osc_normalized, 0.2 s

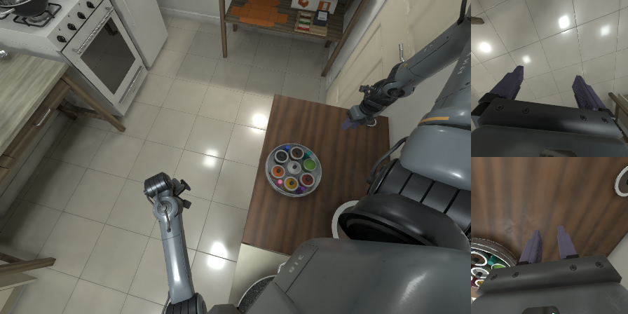R 136 -683 98, 0 1 -100, -60 -80 0, 32. L 462 33 14, 0 0 -100, 0 100 0, 94. Base. Camera 199 -40 805, 25 -26 -93, -72 -69 0

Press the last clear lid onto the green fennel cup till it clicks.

[-0.103, -0.260, 0.001, -0.006, -0.008, -0.134, 0.33, 0.000, 0.000, 0.000, 0.000, 0.000, 0.000, -1.00, 0.000, 0.000, 0.000]
